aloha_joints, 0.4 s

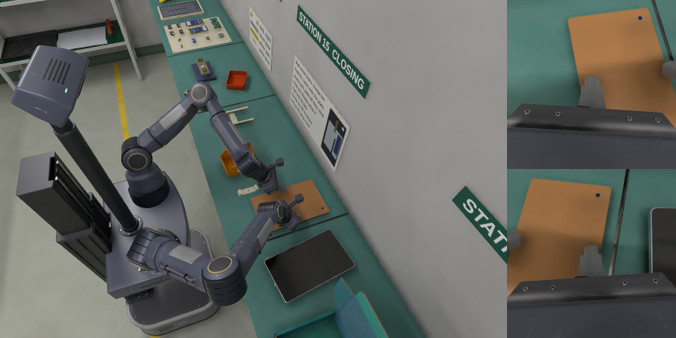R joints 38 47 52 106 84 -35 52, 584 -180 834, 59 18 -79, 27 -96 -1, 0. L joints 3 62 47 95 75 -54 78, 580 -43 834, 60 -15 -79, -24 -97 1, 0. Torso joints 424. Base. Camera 248 -677 1897, 19 58 -80, 95 -32 -1
[0.049, 1.076, 0.822, 1.656, 1.315, -0.945, 1.365, 0.00, 0.667, 0.814, 0.915, 1.849, 1.463, -0.615, 0.903, 0.00, 0.424, 0.000, 0.000, 0.000]

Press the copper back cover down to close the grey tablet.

[0.045, 1.100, 0.803, 1.654, 1.291, -0.936, 1.376, 0.00, 0.659, 0.839, 0.892, 1.853, 1.413, -0.604, 0.917, 0.00, 0.424, 0.000, 0.000, 0.000]
